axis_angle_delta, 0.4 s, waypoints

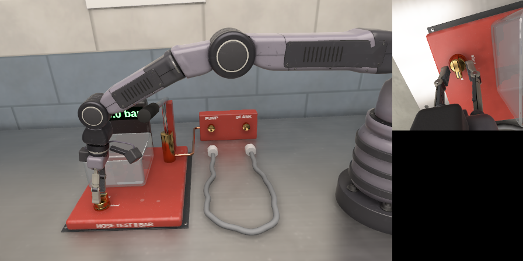R 459 473 73, 13 12 -98, 72 -69 0, 30. Camera -89 667 461, 67 -62 -42, -70 -72 -5

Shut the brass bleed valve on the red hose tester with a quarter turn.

position: 0.0 0.0 -0.6
